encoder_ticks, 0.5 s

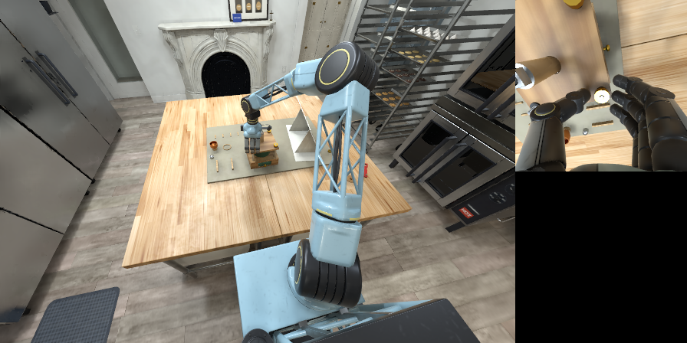R joints 25 46 42 94 -36 54 -134, 770 43 1089, 0 0 -100, -96 27 0, 36, tips 0 -31 176, 30 28 178, 0 29 178, -30 29 178. Torso joints 644. Base. Camera 15 187 1791, 62 -14 -77, -22 -98 0
2331,2571,2523,3121,1639,2663,522,36,0,-31,176,30,28,178,0,29,178,-30,29,178,644,0,0,2048

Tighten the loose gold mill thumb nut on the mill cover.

2330,2570,2521,3121,1640,2663,529,22,0,-23,176,30,20,178,0,21,178,-30,20,178,644,0,0,2048
